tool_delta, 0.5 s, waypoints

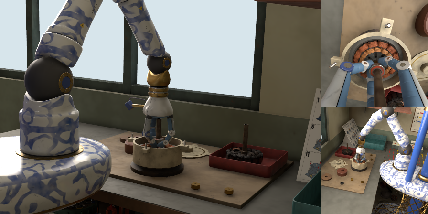R 0 383 1408, 0 100 0, 68 0 74, 14, tips 0 -11 142, 17 8 143, -15 -3 142. Base. Camera 473, 1 19 98, 100 -3 0

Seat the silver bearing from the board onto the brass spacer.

R499502503500500501486t500504497i485493492m514500493 B500500500
